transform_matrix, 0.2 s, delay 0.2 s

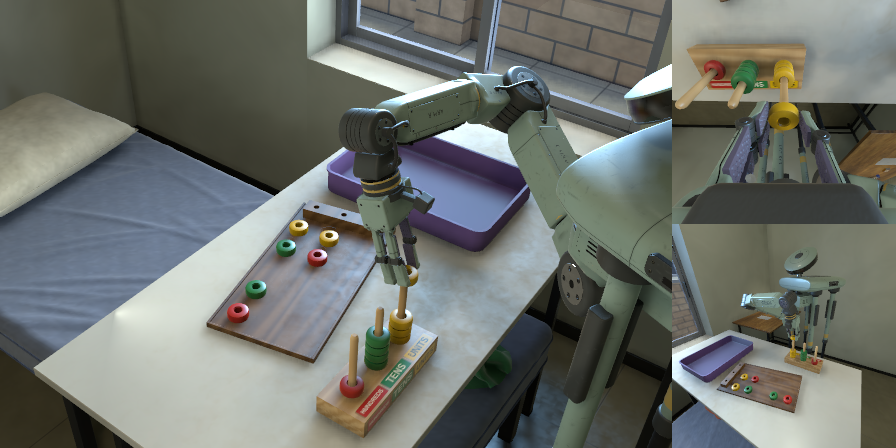R 421 255 203, -31 -14 -94, 40 -92 0, 39. Base. Camera -376 884 1065, 67 -42 -61, -51 -86 2
matrix: 0.862 0.401 -0.310 0.421 0.376 -0.916 -0.139 0.255 -0.340 0.003 -0.940 0.203; gripper: 0.039
base: 0.000 0.000 0.000

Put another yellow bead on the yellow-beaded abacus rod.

matrix: 0.862 0.401 -0.310 0.422 0.377 -0.916 -0.138 0.255 -0.340 0.002 -0.940 0.180; gripper: 0.029
